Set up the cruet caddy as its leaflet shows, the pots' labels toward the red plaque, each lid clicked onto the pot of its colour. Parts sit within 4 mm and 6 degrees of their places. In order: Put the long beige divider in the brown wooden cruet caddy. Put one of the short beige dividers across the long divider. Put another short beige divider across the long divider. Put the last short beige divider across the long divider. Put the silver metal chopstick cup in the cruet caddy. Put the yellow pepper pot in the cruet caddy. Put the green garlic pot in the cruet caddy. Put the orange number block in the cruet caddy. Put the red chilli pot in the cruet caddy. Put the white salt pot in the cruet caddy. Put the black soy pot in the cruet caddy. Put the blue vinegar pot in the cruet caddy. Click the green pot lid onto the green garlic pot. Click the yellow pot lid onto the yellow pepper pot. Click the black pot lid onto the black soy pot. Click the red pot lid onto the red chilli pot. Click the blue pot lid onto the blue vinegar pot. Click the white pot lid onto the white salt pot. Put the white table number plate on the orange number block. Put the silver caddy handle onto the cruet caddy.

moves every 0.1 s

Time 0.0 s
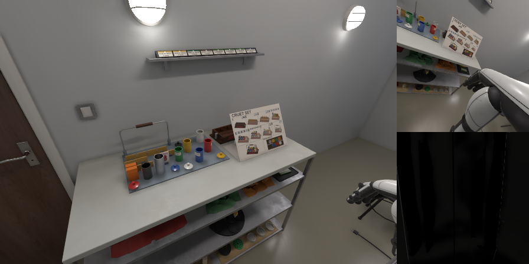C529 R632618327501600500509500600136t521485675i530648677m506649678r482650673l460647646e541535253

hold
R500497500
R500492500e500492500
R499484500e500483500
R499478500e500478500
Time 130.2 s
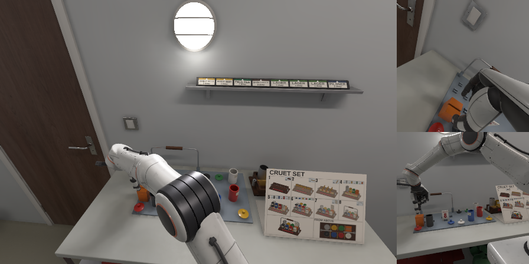C529 R427659409501600500512500599036t522527676i522607678m509561605r486557594l470556584e496567302

R500507499
R502505499
R502502499
R501501499
R501500499
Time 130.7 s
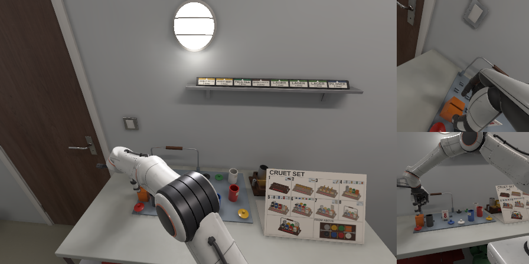C529 R427662409500600500512500599036t522527676i522607678m509561605r486557594l470556584e495568303

hold
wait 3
R502499499
R503499499
hold
hold
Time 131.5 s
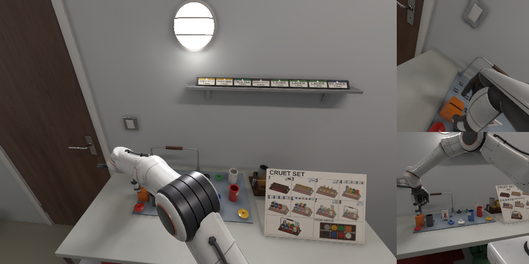C529 R427662409500600500512500599036t522527676i522607678m509561605r486557594l470556584e496567303

hold
R501509498
R501519498500499500500
R501521499
R501514500
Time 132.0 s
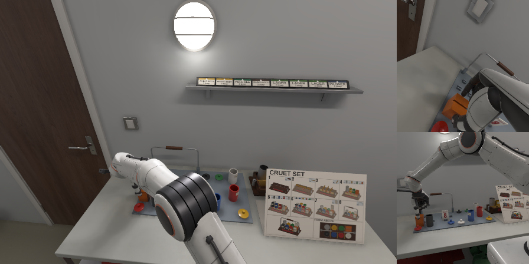C529 R427669409500600500511500599036t522527676i522607678m509561605r486557594l470556584e495569304

R501506499
R501501498
hold
R501499499
hold
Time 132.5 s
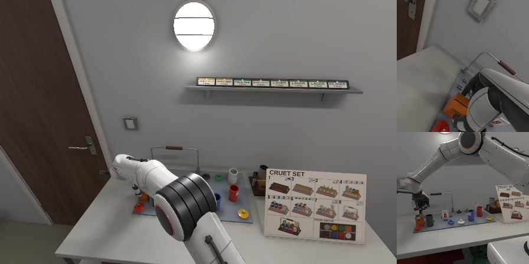C529 R427671409500600500511500599036t522527676i522607678m509561605r486557594l470556584e494570304

R501499499
Rt500505500i500494500
hold
Rt500505500i500494500
Rt500504500i500494500
Ri500495499r500500499
Rt500509498i501489497m500500497r500500496l500500498
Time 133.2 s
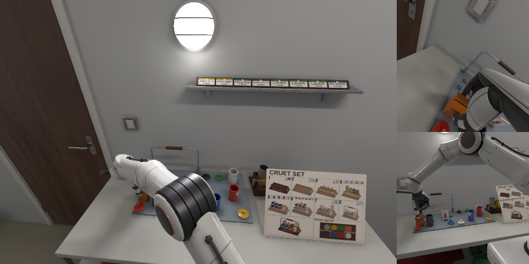C529 R427671409500600500511500599029t522531677i522601679m509561605r486557594l470556584e494570304

Rt501516497i502483496m500500495l501500496
Rt501517496r500500496
Rt501518496i502483496m500500495r500500496l501501496
Rm500500496r500500496l501501497
Rm500500496r500501496l500501497
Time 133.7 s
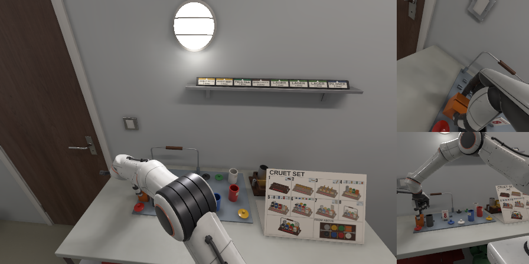C529 R427671409500600500511500599027t522532676i522600678m509562597r486557587l470557578e494570304

Rm500500496r500501496l500501497
Rm500500496r500501496l500501497
Rm500500496r500501496l500501497
R501496499m500501496l500501497
R501493499r499502498
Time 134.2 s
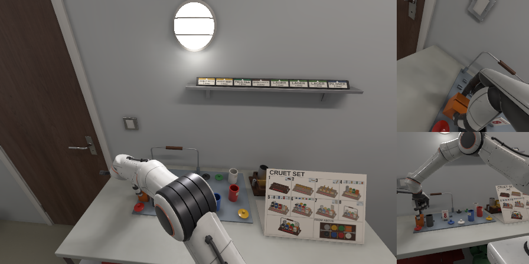C529 R427671409500600500511500599027t522532676i522600678m509562591r486558581l469559574e494570304

R501490499
R501489499m500502499r499502498
R501490499
hold
hold
